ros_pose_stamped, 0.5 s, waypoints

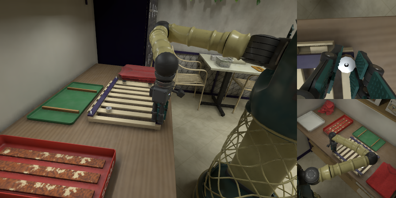R 538 -387 66, 0 0 -100, 92 38 0, 24. Base. Camera 971 -38 457, -62 -61 -49, -73 68 8
pose: {position: {x: 0.5382, y: -0.3873, z: 0.0659}, orientation: {x: -0.556, y: -0.831, z: 0.002, w: 0.001}}
gripper: {position: 0.0236}
base: {forward: 0.0000, left: 0.0000, turn_left: 0.000}

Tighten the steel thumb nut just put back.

pose: {position: {x: 0.5382, y: -0.3869, z: 0.0664}, orientation: {x: -0.889, y: -0.459, z: 0.001, w: -0.002}}
gripper: {position: 0.0190}
base: {forward: -0.0001, left: 0.0000, turn_left: 0.000}
